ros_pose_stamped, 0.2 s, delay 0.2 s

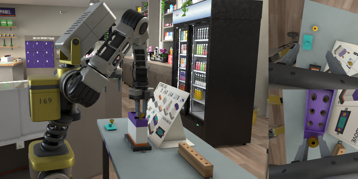R 356 -31 171, 0 0 -100, 98 21 0, 27. L 350 378 223, 0 0 -100, 99 -16 0, 72. Base. Camera -147 -1109 479, 39 91 -16, 92 -40 1
right_pose: {position: {x: 0.3557, y: -0.0306, z: 0.1709}, orientation: {x: 0.629, y: 0.778, z: 0.000, w: 0.000}}
right_gripper: {position: 0.0269}
left_pose: {position: {x: 0.3498, y: 0.3782, z: 0.2227}, orientation: {x: 0.763, y: 0.647, z: 0.001, w: 0.001}}
left_gripper: {position: 0.0718}
base: {forward: 0.0000, left: 0.0000, turn_left: 0.000}

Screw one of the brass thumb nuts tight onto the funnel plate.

right_pose: {position: {x: 0.3549, y: -0.0294, z: 0.1692}, orientation: {x: 0.558, y: 0.830, z: 0.000, w: 0.000}}
right_gripper: {position: 0.0419}
left_pose: {position: {x: 0.3502, y: 0.3781, z: 0.2226}, orientation: {x: 0.763, y: 0.647, z: 0.000, w: 0.001}}
